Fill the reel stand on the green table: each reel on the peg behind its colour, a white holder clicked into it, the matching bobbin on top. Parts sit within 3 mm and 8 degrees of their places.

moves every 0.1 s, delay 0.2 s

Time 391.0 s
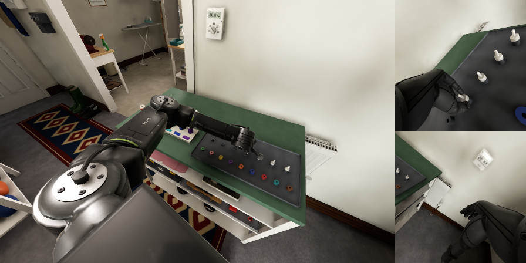C546 R633573227500600500562500579081t513490603i518589604m503590605r489590602l476588586e596562145 L560635343503600503433505426007t513475605i513447605m506463562r492466555l482467550e470573340 E538546

Lt501494498i501506498r500500499l500500499
Lt501490497i502510496m500500497r500500497l500500498
Lt501488496i502512496l501500498
L498497500l501500498
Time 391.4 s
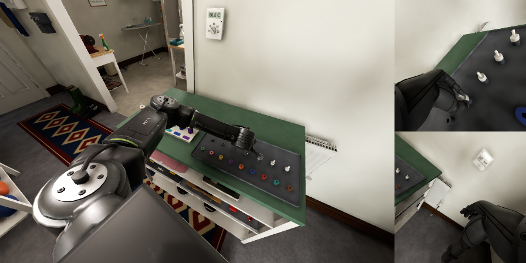C546 R633573227500600500562500579081t513490603i518589604m503590605r489590602l476588586e596562145 L560635343503600503433505426006t513474605i513449606m506463562r492466555l482467550e470573340 E538546

L498494500t501487496m500500497r500500498l501499498
L499491500i502512496r500500498
L499487500m500500497r500500498l500500498
L499479500500499500500
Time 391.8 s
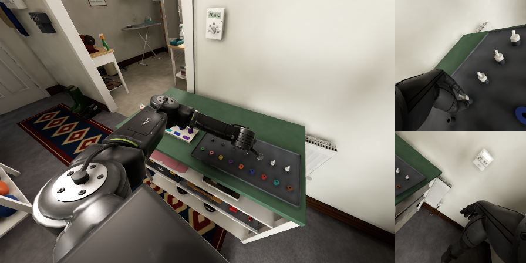C546 R633573227500600500562500579081t513490603i518589604m503590605r489590602l476588586e596562145 L560634343503600503433505426004t513473604i513450605m506463559r492466552l483467547e470573340 E538546

L497470500500497500500m500500498r500500498l500500498
L489463505500495500500
L478461510500494500500m500500498r500500498l500499498
L463470519500493500500e466482504
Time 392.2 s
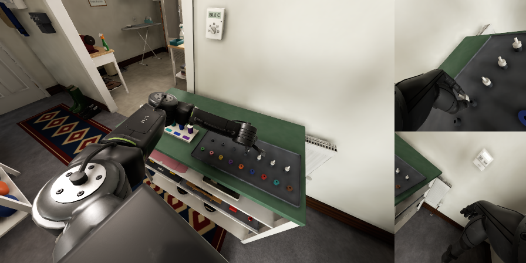C546 R633573227500600500562500579081t513490603i518589604m503590605r489590602l476588586e596562145 L560628343503600503434505425004t512473604i513450606m506463556r492466550l482467545e469570341 E538546

L451482525500492500500e454485502
L443493530500492500500m500499498r500499499l500499499
L440498532500492500500
L440500532500492501500
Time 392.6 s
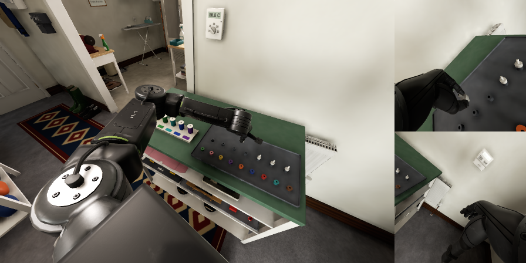C546 R633573227500600500562500579081t513490603i518589604m503590605r489590602l476588586e595562145 L550617349503600504440505420004t512473604i513450606m506463554r492466548l482466544e459564342 E538546

L440500531499492501500
L440500531499492501500t502488497r499499499
L440500531500493500500
L440500531500492500500e455494481
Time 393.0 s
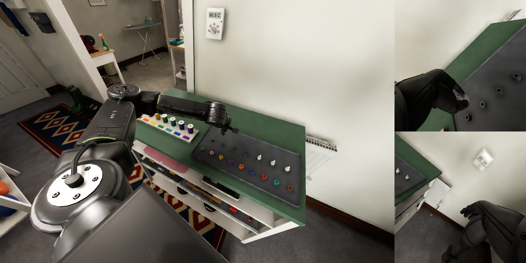C546 R633573227500600500562500579081t513490603i518589604m503590605r489590602l476588586e596562145 L530617360503600504448505414004t512473604i513450606m506462552r492465548l482465543e440563340 E538546

L440500531500492500500e459492480
L440499531500492500500
L441500531500492501500
L441499531501492501500
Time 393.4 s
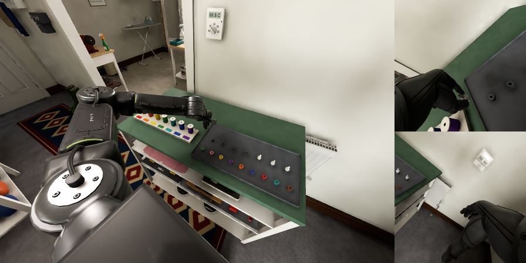C546 R633573227500600500562500579081t513490603i518589604m503590605r489590602l476588586e596562145 L509617371503600504456505410004t513473605i513450606m506462552r491465547l482465543e424561333 E538546

L441500531500492501500
L441500531500492500500
L441500531500492500500
L441499531501492500500
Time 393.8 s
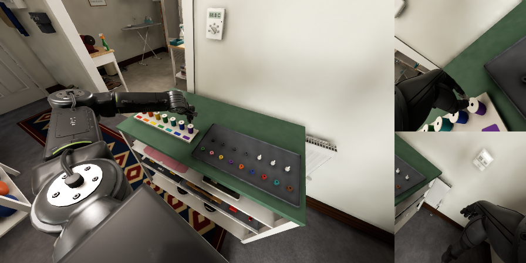C546 R633573227500600500562500579081t513490603i518589604m503590605r489590602l476588586e596562145 L489617382502600504465504406004t513473605i513450606m506462552r491465547l482465543e413560326 E538546

L441499530501493500500
L444500529501493500500
L448501526500493500500
L458502521500494501500
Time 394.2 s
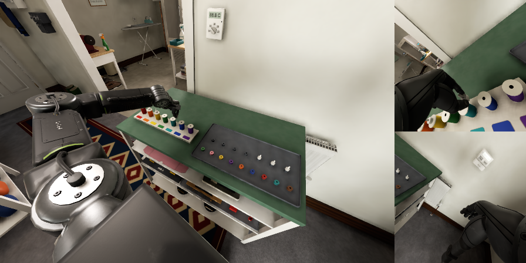C546 R633573227500600500562500579081t513490603i518589604m503590605r489590602l476588586e596562145 L469617393502600504474504404004t513473605i513450606m506462552r491465547l482465543e406559320 E538546

L469504515500496501500
L483503508
L492501503501499500500
Lt503488496r500499500
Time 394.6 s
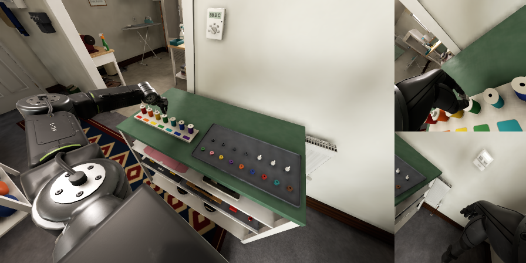C546 R633573227500600500562500579081t513490603i518589604m503590605r489590602l476588586e596562145 L454618402501600504480504402004t513473605i513450606m506462552r491465547l482465543e404558318 E538546

hold
hold
hold
hold
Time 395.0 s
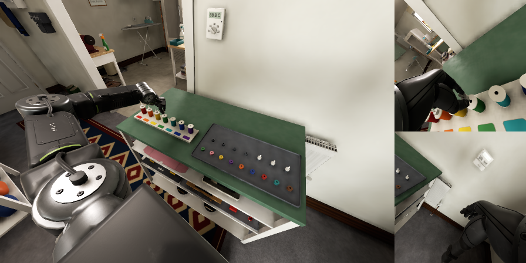C546 R633573227500600500562500579081t513490603i518589604m503590605r489590602l476588586e596562145 L452619403501600504481505402004t513473605i513450606m506462552r491464547l482465543e404558318 E538546

L501500499
hold
hold
hold
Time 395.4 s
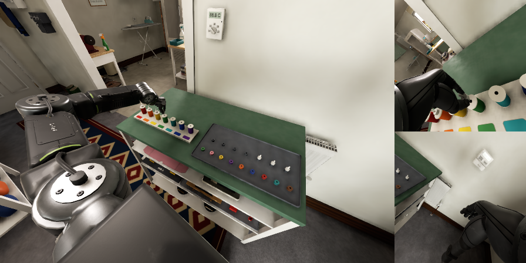C546 R633573227500600500562500579081t513490603i518589604m503590605r489590602l476588586e596562145 L452619403501600505481505402004t514473605i513450606m506462552r491464547l482465543e404559318 E538546

L499501499t500488496
L498503498
L498505498
L499506499
L500506499
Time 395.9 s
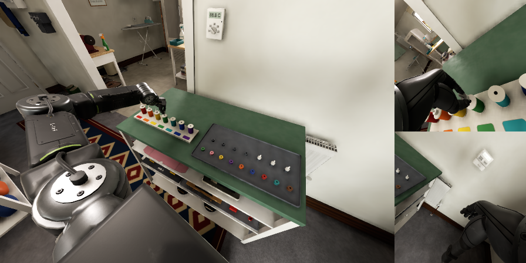C546 R633573227500600500562500579081t513490603i518589604m503590605r489590602l476588586e596562145 L452619403501600505481505402004t514473604i513450606m506462552r491464547l482465543e404559318 E538546

L500505499
L500504499
L499504499
hold
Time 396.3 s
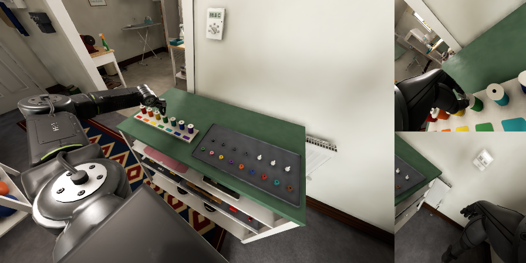C546 R633573227500600500562500579081t513490603i518589604m503590605r489590602l476588586e596562145 L452621402501600505481505402004t513473604i513450606m506462552r491464547l482465543e404559318 E538546

hold
hold
hold
hold
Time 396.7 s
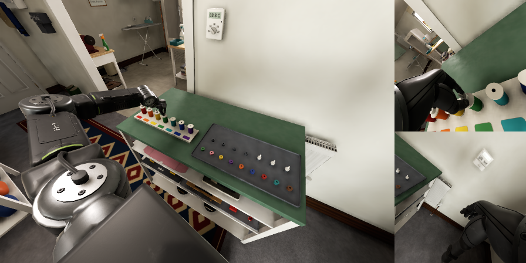C546 R633573227500600500562500579081t513490603i518589604m503590605r489590602l476588586e596562145 L452622403501600505481505402004t513473604i513450606m506462552r491464547l482465543e404559319 E538546

L499503499t502483494i503517493
L499505500t502480492i503520491
L499507500t502479492i503521491
L499508500
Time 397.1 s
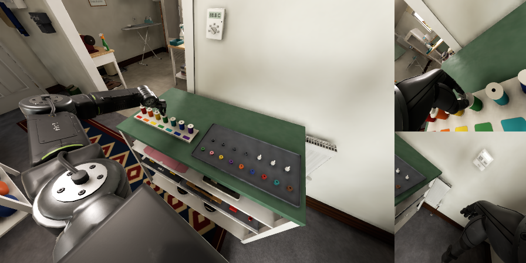C546 R633573227500600500562500579081t513490603i518589604m503590605r489590602l476588586e596562145 L452622403501600505481505402004t513473604i514450606m506462552r491464547l482465543e405559319 E538546

L499508499t504480492
L498508500
hold
L498505500
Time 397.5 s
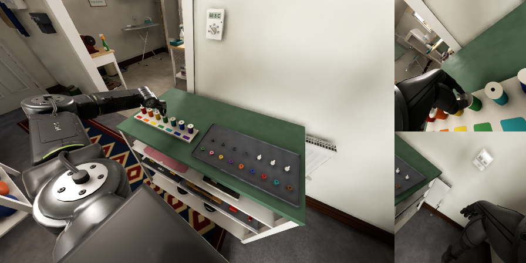C546 R633573227500600500562500579081t513490603i518589604m503590605r489590602l476588586e596562146 L452624403501600505481505402003t511472604i514450605m506462552r491464547l482465543e405559320 E538546

hold
hold
Lt502490497i501511496
Lt500501500i500501500
Li500499500
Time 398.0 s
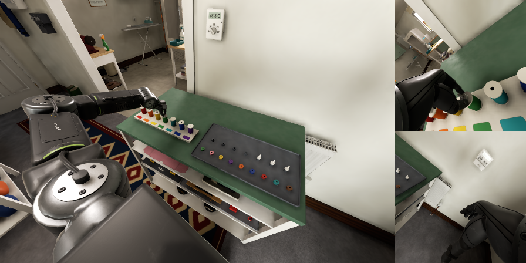C546 R633573227500600500562500579081t513490603i518589604m503590605r489590602l476588586e596562146 L451624403501600505481505402003t512472604i514450606m506462552r491464547l482465543e405559320 E538546

Lt500502500i500499500
Lt500503500i500498499
Lt500504501i500498500
Lt501510501i500493499m500501504r500501503l500501502
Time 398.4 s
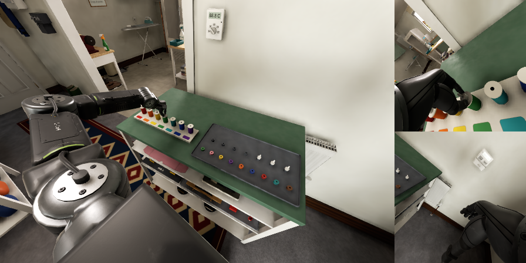C546 R633573227500600500562500579081t513490603i518589604m503590605r489590602l476588586e596562146 L451624403501600505481505402005t512472603i514447606m506462552r491464547l482465543e405559320 E538546

Lt500512502m500501505l501502503
Lt500513502i499496500r500502506l500501503
Lt500513502m499500505r500500503
L499503500t501509501m499500505r500500503l500500501
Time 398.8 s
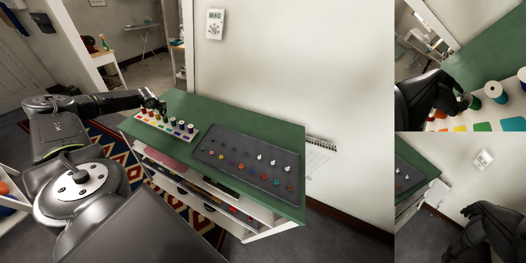C546 R633573227500600500562500579081t513490603i518589604m503590605r489590602l476588586e596562146 L451624403501600505481505402009t512475603i513442605m506463555r491465549l482466544e405559320 E538546

Lt501499500r500500502l500500501
L499492498t500495500m500500503l500500501
L500483498500501500500r500500502l500500501
L507475495500503500500l500500501
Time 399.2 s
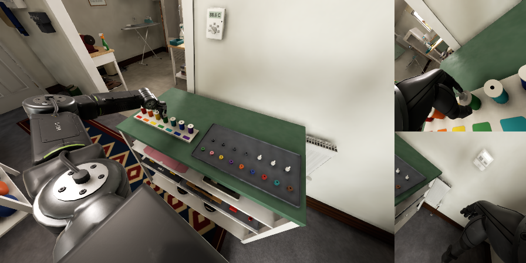C546 R633573227500600500562500579081t513490603i518589604m503590605r489590602l476588586e596562145 L451625403501600504481505402021t513486605i513440606m505463561r492465553l482466547e405559319 E538546

L519471489500505500500r500500501l500500501
L533474481500506500500r500501501l500500501
L546482474500507500500l501500501
L554491470500507500500l501501502
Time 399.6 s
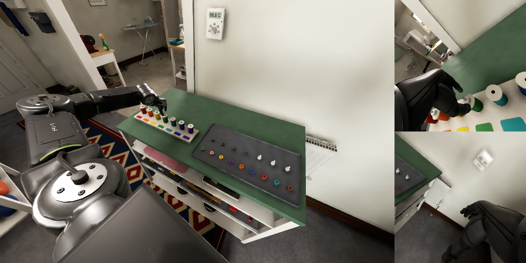C546 R633573227500600500562500579081t513490603i518589604m503590605r489590602l476588586e596562145 L454619401501600505478505402016t513481605i513440606m505463562r492465555l481466548e404558318 E538546

L558496468500508500500
L559499467500508499500
L559499467499508499500
Re501500500 L559500467499508499500e522501520
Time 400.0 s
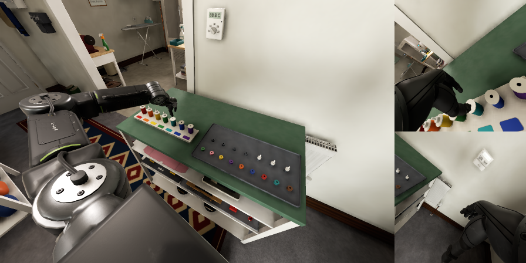C546 R633573227500600500562500579081t513490603i518589604m503590605r489590602l476588586e596562145 L471614392501600505470505405016t512481605i513440606m505463562r492466556l482467550e406559320 E538546

L559499467500508500500
L558499468500507500500
L558499467500507500500
L558499468500507499500
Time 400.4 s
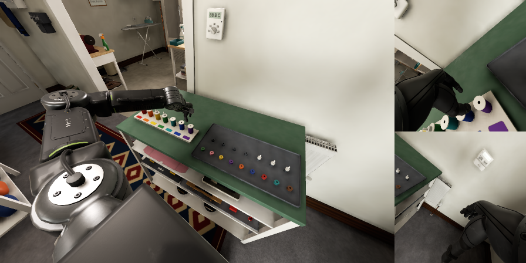C546 R633573227500600500562500579081t513490603i518589604m503590605r489590602l476588586e596562145 L491614381502600504462505408016t512481605i513440606m505463562r492466556l482467550e413559326 E538546

L559499467500508499500e541501523
L558500467500508500500e545500522
L558499467500508500500e548503520
L558499467500508500500e551503518
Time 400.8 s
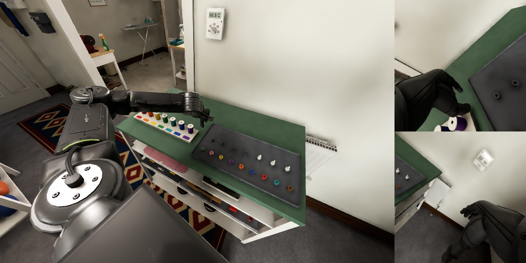C546 R633573227500600500562500579081t513490603i518589604m503590605r489590602l476588586e596562145 L509614371502600504455505411016t512481605i513440606m505463562r492466556l482467550e425561334 E538546

Re500497500 L558499468500508499500
L558499468499508499500
L558499468499507499500
L558500467500507500500
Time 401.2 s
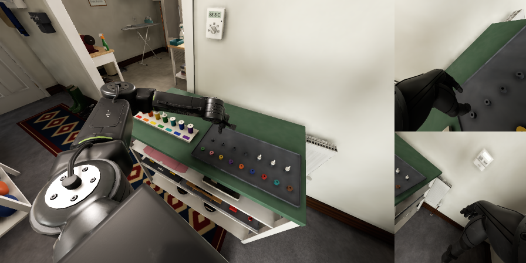C546 R633572227500600500562500579081t513490603i518589604m503590605r489590602l476588586e596562145 L532613358502600504446505416016t512481605i513440606m505463562r492466556l482467550e442561340 E538546

L558499467500507500500
L558500467500508499500e561496497
L557502467500508499500e558492494
L550511472501508499500e552498491
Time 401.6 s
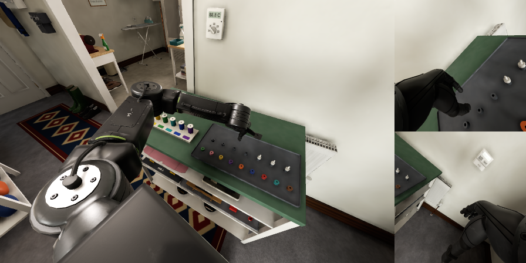C546 R633573227500600500562500579081t513490603i518589604m503590605r489590602l476588586e596561145 L550614349502600503440504420016t512481605i513440606m505463562r492466556l482467550e462562342 E538546

L537525479501507499500e538510491
L522533487500506499500e524519492
L509534494500505499500e511518495
L501525499e504515497
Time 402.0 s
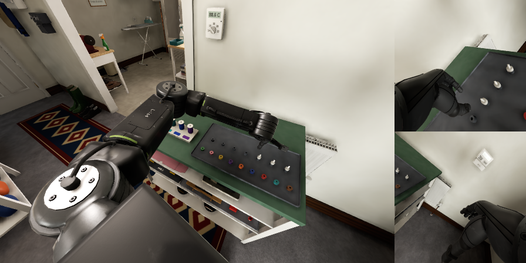C546 R633573227500600500562500579081t513490603i518589604m503590605r489590602l476588586e595561145 L570617337503600503432504427016t512481605i513440606m505463562r492466556l482467550e480562340 E538546

L498514501
L498505500
hold
hold
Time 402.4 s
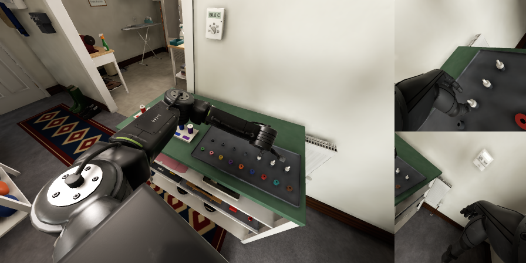C546 R632573227500600500562500579081t513490603i518589604m503590605r489590602l476588586e595561145 L573627335503600503429505430016t512481605i513440606m505463562r492466556l482467550e483567338 E538546

hold
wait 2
L497499501
hold
hold
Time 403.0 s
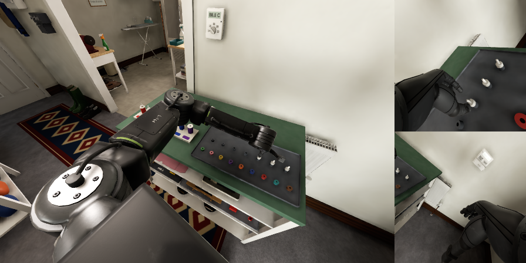C546 R633573227500600500562500579081t513490603i518589604m503590605r489590602l476588586e595561145 L573627335504600503429505430016t512481605i513440606m505463562r492466556l482467550e483567338 E538546

hold
hold
L499508500
L499517499
L499522499
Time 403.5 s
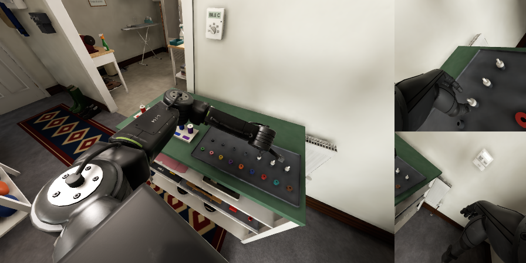C546 R633573227500600500562500579081t513490603i518589604m503590605r489590602l476588586e595561145 L573627336504600503429505430016t512481605i513440606m505463562r492466556l482467550e483567339 E538546

L499520500
L498513500
hold
hold
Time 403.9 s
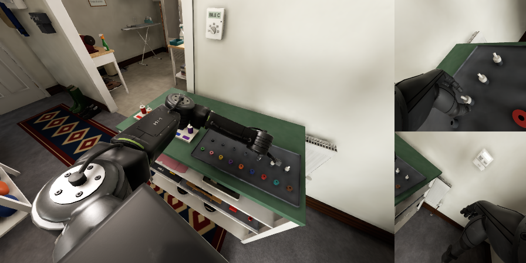C546 R633573227500600500562500579081t513490603i518589604m503590605r489590602l476588586e595561145 L573633336503600503429505430016t512481605i513440606m505463562r492466556l482467550e483571338 E538546

hold
Lt500496500i500504500
Lt500493500i500506500
Li500506500
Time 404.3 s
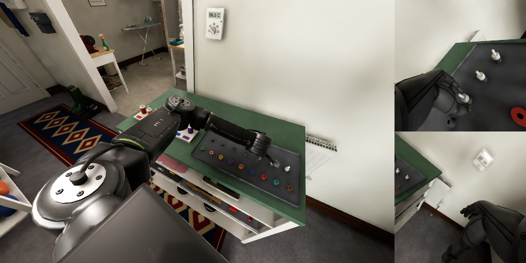C546 R633573227500600500562500579081t513490603i518589604m503590605r489590602l476588586e595561145 L573635336503600503429505430016t512481605i513441606m505463562r492466556l482467550e483572338 E538546

Lt500494500i500506500
Lt500494500i501506500
Lt500494500i501506500
Lt500496499i500504499
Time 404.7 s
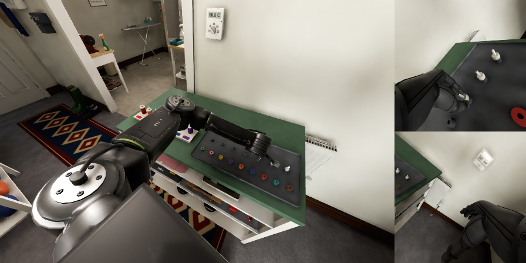C546 R633573227500600500562500579081t513490603i518589604m503590605r489590602l476588586e595561145 L573635336503600503429505430006t513474605i513447606m505463562r492466556l482467550e483572338 E538546

Lt501492497i501508497m500500498r500500498l500500499
Lt501488495i502513495m500500497l500500498
Lt501487495r500500497l501500498
L499499500t501486496i502513496m500500497l501500498
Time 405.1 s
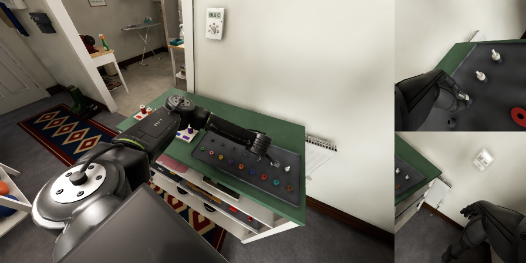C546 R633573227500600500562500579081t513490603i518589604m503590605r489590602l476588586e595561145 L573635336504600503429505430004t513473605i513449606m505463562r492466555l482467549e483572338 E538546

L499497500r500500498l501499498
L499494500m500500497r500500498
L499491499i502513495r500500498l500500498
L499487499
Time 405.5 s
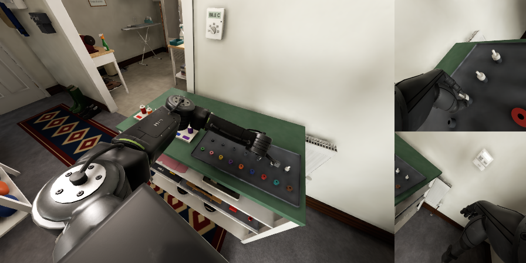C546 R633573227500600500562500579081t513490603i518589604m503590605r489590602l476588586e595561145 L573635336503600503429505430003t512472605i513449606m505463559r492467553l483467547e483572338 E538546

L499479499500499500500m500500498r500500498l500500498e501487502
L497470501500497500500e500482503
L489462506500495500500e490477506
L478461511500494500500t502486496m500500498r500499498l500499499
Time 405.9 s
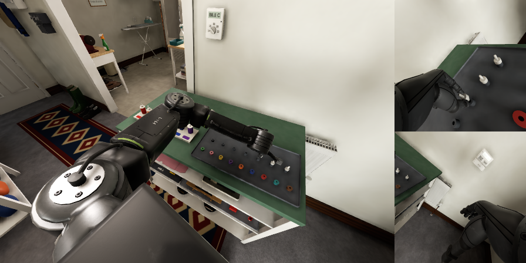C546 R633573227500600500562500579081t513490603i518589604m503590605r489590602l476588586e595561145 L573631335504600503429505430003t512473605i513450605m505463557r492467551l482467545e483570338 E538546

L463470519500493500500
L450482526500492500500
L442492530500492500500m500500498r500499499l500499499
L440497532499492500500e444495504
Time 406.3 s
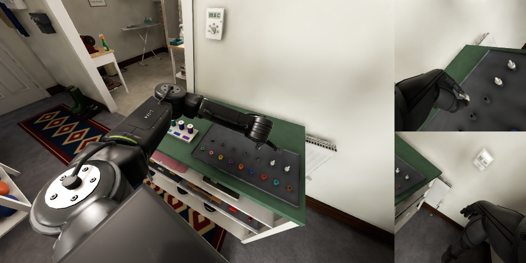C546 R632573227500600500562500579081t513490603i518589604m503590605r489590602l476588586e595561145 L567619339504600504433505426003t513473605i513450605m505463554r492466548l482466544e477563341 E538546

L439500532499492501500e445495500
L439500532499492501500e443494497
L439501531500492501500r499499499e444497493
L440501531500493500500e447497490
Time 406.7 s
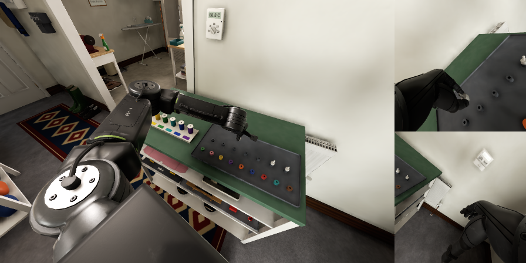C546 R633573227500600500562500579081t513490603i518589604m503590605r489590602l476588586e595562145 L545617351503600504442505419003t513472605i513450605m505462553r492465548l482465543e458562342 E538546

L440499531500492500500
L440500531500492500500
L440500531500492501500
L441500531500492501500
